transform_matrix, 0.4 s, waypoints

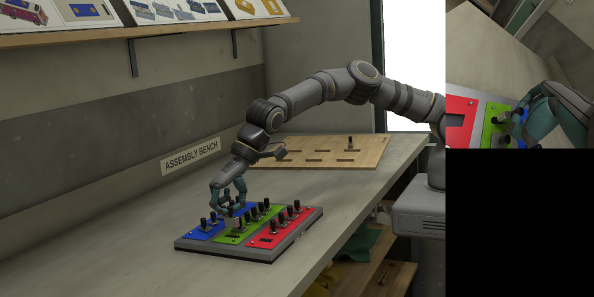R 421 508 73, 1 1 -100, 57 82 2, 3, tips 15 27 90, 15 48 92, 6 38 53. Base. Camera -134 1381 433, 52 -83 -21, -85 -51 -10
matrix: -0.821 0.570 0.011 0.421 0.570 0.821 0.013 0.508 -0.002 0.016 -1.000 0.073; gripper: 0.003; thumb: 0.015 0.027 0.090; index: 0.015 0.048 0.092; middle: 0.006 0.038 0.053
base: 0.000 0.000 0.000

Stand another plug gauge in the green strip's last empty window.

matrix: -0.824 0.567 0.014 0.422 0.567 0.824 0.021 0.510 0.000 0.025 -1.000 0.056; gripper: 0.000; thumb: 0.015 0.033 0.088; index: 0.016 0.042 0.089
